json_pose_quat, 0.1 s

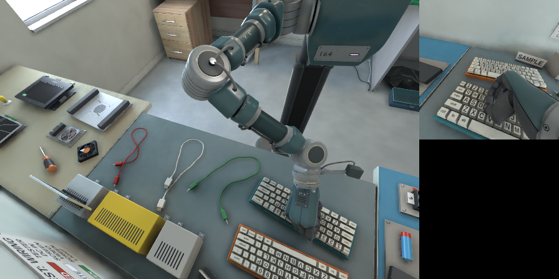R 563 -4 21, 21 42 -88, 93 -35 6, 0, tips 19 40 102, 20 52 105, 7 43 72, -10 40 64, -21 39 58. Base. Camera 727 -189 629, -55 -23 -80, -24 96 -12
{"arm": {"position": [0.563, -0.004, 0.021], "rotation": [0.116, -0.793, -0.558, -0.216], "gripper": 0.000, "thumb": [0.019, 0.040, 0.102], "index": [0.020, 0.052, 0.105], "middle": [0.007, 0.043, 0.072], "ring": [-0.010, 0.040, 0.064], "little": [-0.021, 0.039, 0.058]}, "base": [0.000, 0.000, 0.000]}

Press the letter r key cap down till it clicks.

{"arm": {"thumb": [0.017, 0.036, 0.107], "index": [0.018, 0.057, 0.108], "middle": [0.007, 0.043, 0.073], "ring": [-0.010, 0.040, 0.066], "little": [-0.022, 0.039, 0.060]}}
